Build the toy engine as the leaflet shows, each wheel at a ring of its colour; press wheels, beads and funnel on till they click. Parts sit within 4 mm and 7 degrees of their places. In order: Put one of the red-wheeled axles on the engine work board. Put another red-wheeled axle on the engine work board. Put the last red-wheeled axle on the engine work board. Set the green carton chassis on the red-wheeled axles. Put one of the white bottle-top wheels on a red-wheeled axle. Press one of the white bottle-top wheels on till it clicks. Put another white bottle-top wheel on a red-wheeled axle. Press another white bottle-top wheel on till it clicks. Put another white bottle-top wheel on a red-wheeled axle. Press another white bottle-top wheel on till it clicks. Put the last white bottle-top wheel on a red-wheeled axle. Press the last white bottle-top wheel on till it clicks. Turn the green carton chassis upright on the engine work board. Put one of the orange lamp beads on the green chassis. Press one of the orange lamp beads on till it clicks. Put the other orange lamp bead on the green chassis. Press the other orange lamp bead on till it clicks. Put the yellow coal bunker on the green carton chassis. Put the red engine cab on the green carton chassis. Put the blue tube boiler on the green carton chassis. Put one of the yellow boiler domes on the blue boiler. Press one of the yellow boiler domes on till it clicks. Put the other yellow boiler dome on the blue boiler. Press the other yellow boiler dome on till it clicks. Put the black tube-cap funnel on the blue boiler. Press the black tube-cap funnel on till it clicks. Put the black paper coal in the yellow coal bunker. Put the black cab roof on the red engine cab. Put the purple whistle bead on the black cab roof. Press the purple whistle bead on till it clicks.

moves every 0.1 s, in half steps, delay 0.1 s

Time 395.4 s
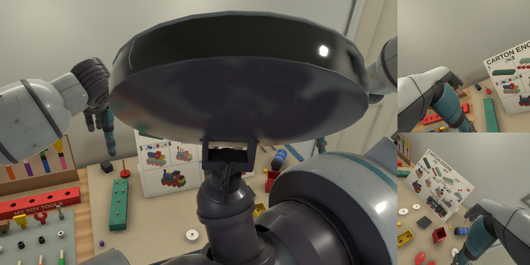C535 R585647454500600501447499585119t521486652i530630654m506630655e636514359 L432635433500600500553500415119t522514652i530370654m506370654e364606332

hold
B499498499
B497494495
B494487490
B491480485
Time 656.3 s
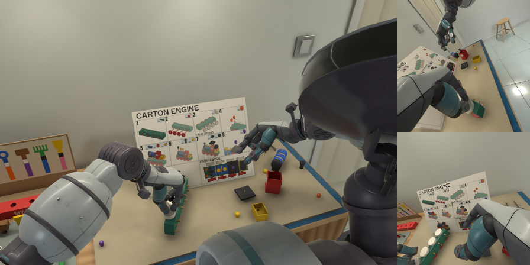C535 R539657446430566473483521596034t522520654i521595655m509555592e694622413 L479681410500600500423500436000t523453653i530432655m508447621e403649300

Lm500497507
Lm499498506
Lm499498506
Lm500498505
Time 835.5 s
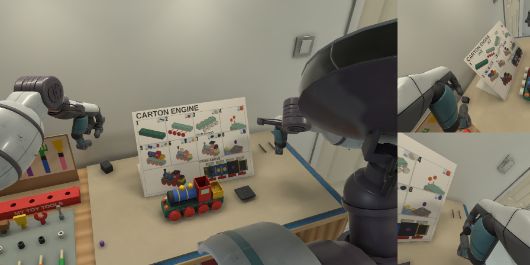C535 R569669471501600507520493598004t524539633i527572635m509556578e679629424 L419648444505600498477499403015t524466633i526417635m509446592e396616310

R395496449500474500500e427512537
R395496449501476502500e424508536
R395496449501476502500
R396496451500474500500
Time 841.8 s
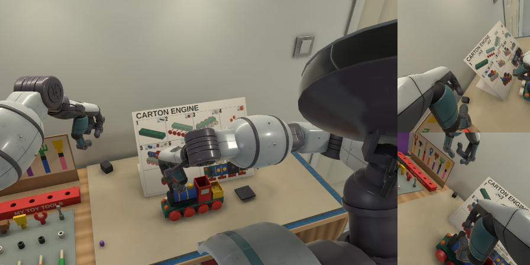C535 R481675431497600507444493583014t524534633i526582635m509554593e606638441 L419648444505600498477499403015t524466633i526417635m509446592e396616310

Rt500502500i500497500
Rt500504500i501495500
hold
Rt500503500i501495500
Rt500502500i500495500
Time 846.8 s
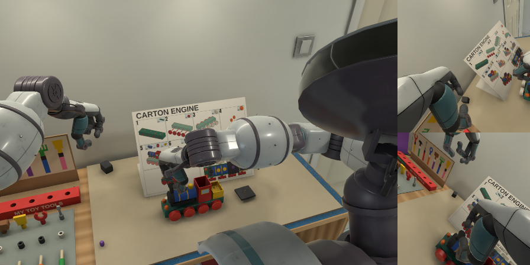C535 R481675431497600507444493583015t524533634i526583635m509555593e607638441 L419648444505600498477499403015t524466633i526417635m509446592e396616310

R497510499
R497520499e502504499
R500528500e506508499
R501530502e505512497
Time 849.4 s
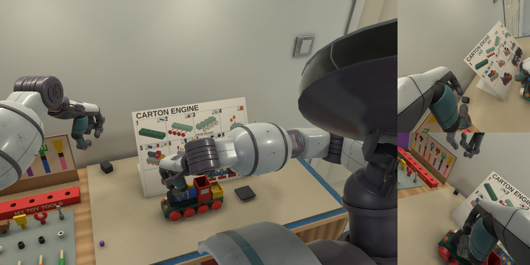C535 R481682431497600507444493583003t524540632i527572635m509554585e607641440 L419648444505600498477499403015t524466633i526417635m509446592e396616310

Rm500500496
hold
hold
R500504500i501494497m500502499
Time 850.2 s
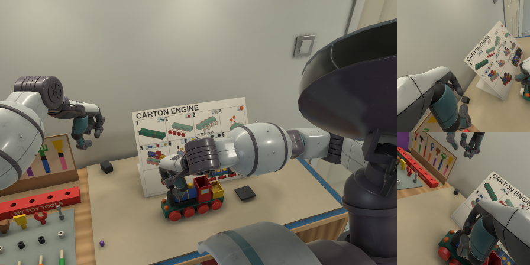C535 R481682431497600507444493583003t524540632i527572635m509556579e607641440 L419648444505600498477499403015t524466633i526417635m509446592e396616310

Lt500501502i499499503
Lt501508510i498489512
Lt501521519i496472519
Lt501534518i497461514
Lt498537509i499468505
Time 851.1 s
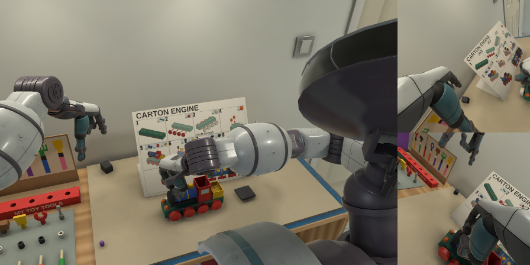C535 R481682431497600507444493583004t524540632i527572635m509556579e607641440 L419648444505600498477499403082t523511653i522372653m509446592e396616310

Rt500503499i500497499 Lt500493501i500502501
Rt500499500i500499500 Lt500489501i500505501
Ri500501500 Lt500486501i500508501
Li500510501
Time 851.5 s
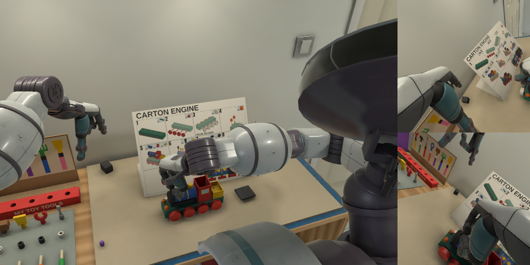C535 R481682431497600507444493583005t524539633i527572635m509556579e607641440 L419648444505600498477499403078t522508653i522374654m509446592e396616310

Rt500500499i500501500 Li500510500
Rt500499500i500501500 Li500510500
Rt500495500i499505500m500500501 Lt500499498i500511500
Rt500490502i498512499m500499506 Lt500496500i500511500
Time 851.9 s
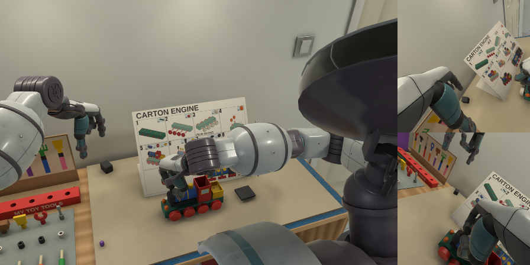C535 R481682431497600507444493583007t524538632i527574635m509556579e607641440 L419648444505600498477499403060t522498654i522388655m509446592e396616310

Rt500492501m500500507 Lt500492500i500510500
Rt500497500i499506500m500500507 Lt500490500i500504500
Rt500502499m500500507 Lt500490500i500503500
Rm500499506 Lt499500500i500503500
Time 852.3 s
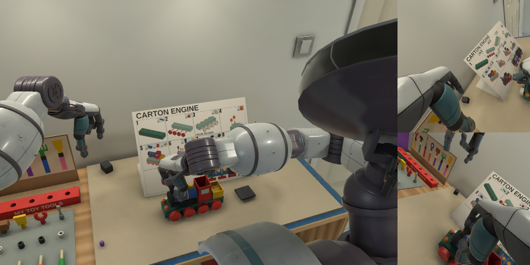C535 R481682431497600507444493583021t524529634i525585635m509556586e607641440 L419648444505600498477499403048t522491653i522399655m509446592e396616310

Rm500499505 Lt500498500i500508500m500500498
Li499500500m500500501
Lt500496500
Lt500496500i500496500
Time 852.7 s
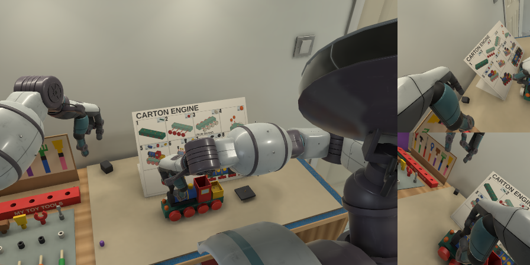C535 R481682431497600507444493583018t524531633i525584635m509555592e607641440 L419648444505600498477499403041t522487653i522404655m509446592e396616310

R500496500 L499504503500498500500
R500486500 L499512510500492500500
R507474505500498500500 L496526521501484497500
R522464515 L493538532502474495500
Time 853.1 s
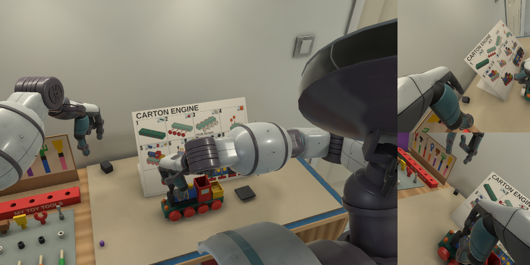C535 R481680431497600507444492582017t524532633i525584635m509555593e608640440 L419649445506600498481499402040t522483653i522401655m509446593e396617311

R545462530497496499500e553472509 L492548539502468495500
R567468545496492500500e585470507 L493552545504464495500
R583474554496490500500e607474502 L494554547504464495500
R593478558496490500500e614478495 L494556547504464495500
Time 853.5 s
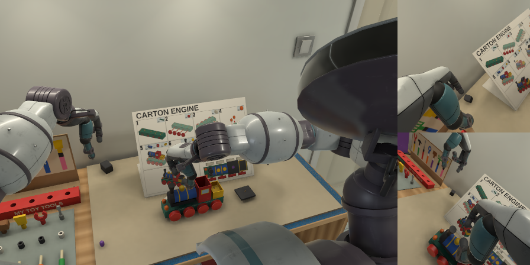C535 R489674436497600506441494581017t524532633i525584635m509555593e618635442 L417658453510599501501501400040t522483653i522401655m509446593e397620314

R592476561498490501500e616476489 L492552546504462495500
R592478561497490499500e615476483 L492556546504462495500
R592476561496492500500e609476477 L492556546502462496500
R594478560496492500500e604474473 L492554546502462496500
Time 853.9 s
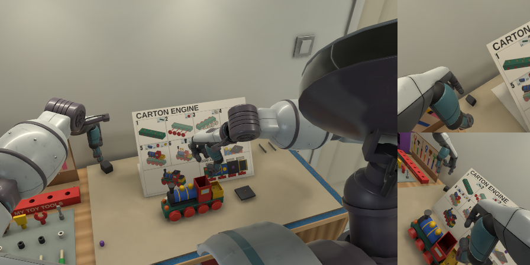C535 R512668450497600504435495575017t524532633i525584635m509555593e648629438 L416671464514599507531502405040t522483653i522401655m509446593e400626322

R595480561496490500500e602476470 L492554546504462495500
R593478562496490500500e596474466 L493554545504462495500
R592478561496490500500e588476464 L493556545502464496500
R592476561498490501500e580476462 L493554541502466496500
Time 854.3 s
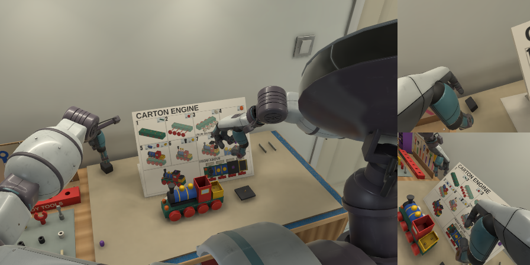C535 R532663463497600501429497571017t524532633i525584635m509555593e668624431 L414683473515598512555502417040t522483653i522401655m509446593e404632331

R591480559497492499500e573478463 L495552532502472496500
R587478556496492500500e563478464 L497540523502482499500
R572482546497492499500e548486471 L498526513501490502500
R552486535498494501500e534488479 L498512504501496502500
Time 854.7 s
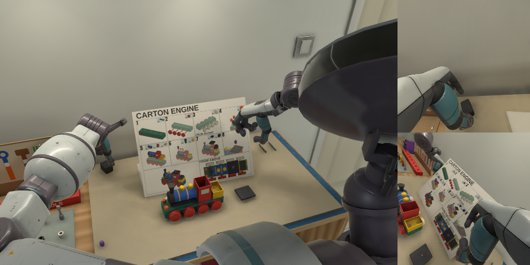C535 R550659474497600499425498566017t524532633i525584635m509555593e682620424 L413692480515598516569501427040t522483653i522401655m509446593e408637337

R531494519
R512496509
L498500501
hold
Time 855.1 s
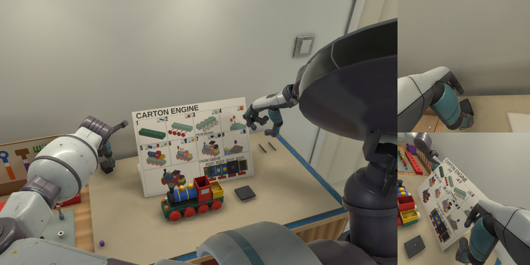C535 R556657478496600498423498564017t524532633i525584635m509555593e684619422 L413693480515598516569501428040t522483653i522401655m509446593e408637337

hold
L503508501
L504516500502500499500
L503524501
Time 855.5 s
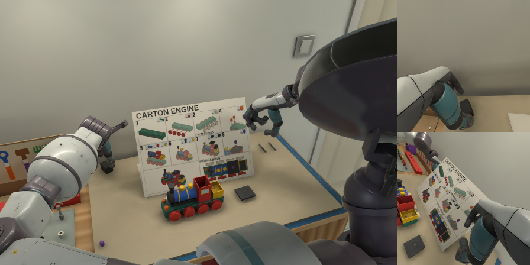C535 R556658478497600498424499564017t524532633i525584635m509555593e684619422 L413694480515598516569502428040t522483653i522401655m509446593e408637337

L501524502
L501520502
L502512499
hold
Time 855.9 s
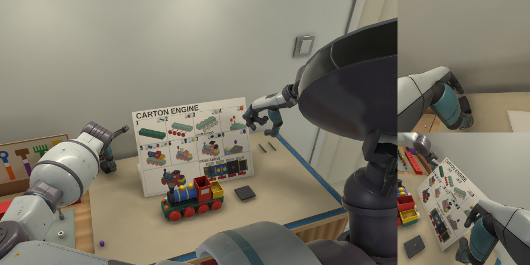C535 R556658478497600498424499564017t524532633i525584635m509555593e684619422 L414699480515597517569502428040t522483653i522401655m509446593e409640337

L500502500
hold
hold
Lt500499500i500502500
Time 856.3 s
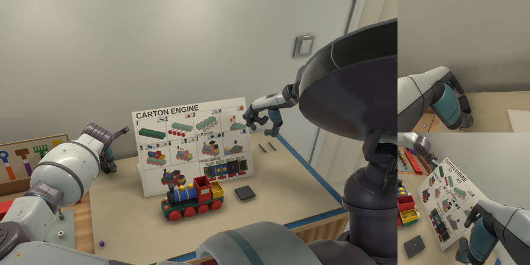C535 R556658478497600498424499564017t524532633i525584635m509555593e684619422 L414699480515597517569502428040t522483653i522401655m509446593e409640337

Lt500495500i500505500
hold
Li500505500
Lt499496500i500505500
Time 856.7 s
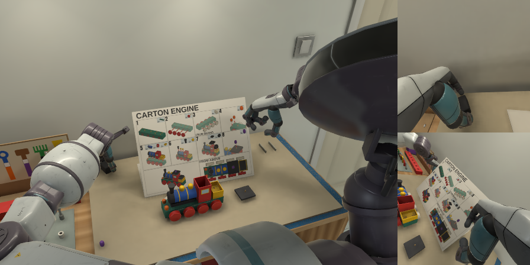C535 R556658478497600498424499564017t524532633i525584635m509555593e684619422 L414699480515597517569502428033t522479653i522405655m509446593e409640337

Lt500496500i501506500
Lt500496500i501506500
Lt500496500i500506500
Lt500495500i500506500
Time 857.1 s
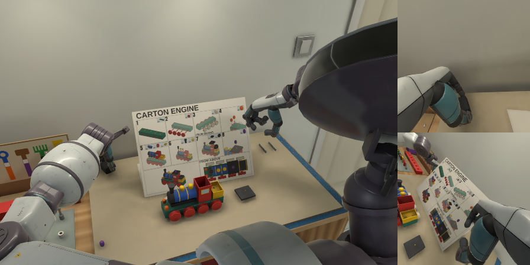C535 R556658478497600498424499564017t524532633i525584635m509555593e684619422 L414699480515597517569502428025t521475654i522412655m509446593e409640337

Lt500499500i500501500
Lt500497499i500503499m500500498
Lm500500496
L500498500t500495499i501505499
L500490500m500500496
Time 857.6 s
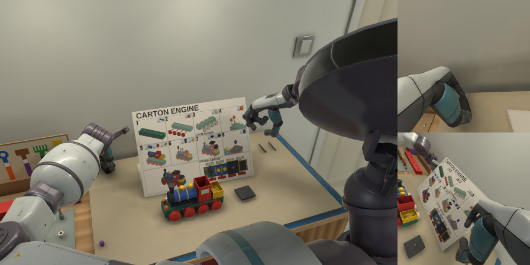C535 R556658478497600498424499564017t524532633i525584635m509555593e684619422 L414699480515597517569502428024t521474653i522413655m509446591e409640337

L500478500
L500460500m500500498
L500442500499502498500e491472500
L500420500500504500500e488462500
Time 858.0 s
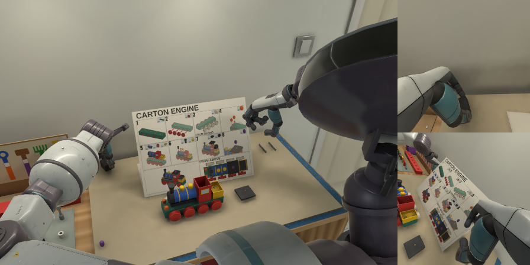C535 R556658478497600498424499564017t524532633i525584635m509555593e684619422 L414695480515597517569502428023t521473653i523414655m509446588e408639337

L500402500500506500500e488458500
L499390498500506500500e489456501
L499386498500506500500e491456505
L502386499500506500500e493458504
